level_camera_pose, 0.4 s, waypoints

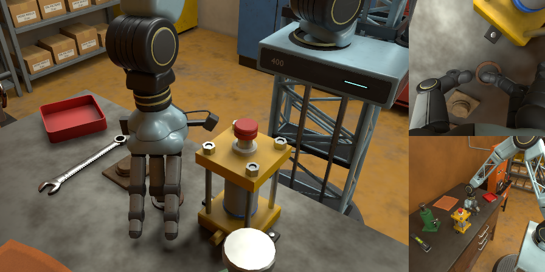R -65 490 520, 10 99 -6, -13 -5 -99, 17, tips 0 -21 158, 30 125 157, 0 19 160, -30 122 160. Base. Camera 1398, 0 58 81, 100 0 0
R484623380510599494487495401017t500500500i500500500m500500500r500500500 B500500500

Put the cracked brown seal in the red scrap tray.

R484625380510599494487495401015t500501500i500499501m500499500r500504496
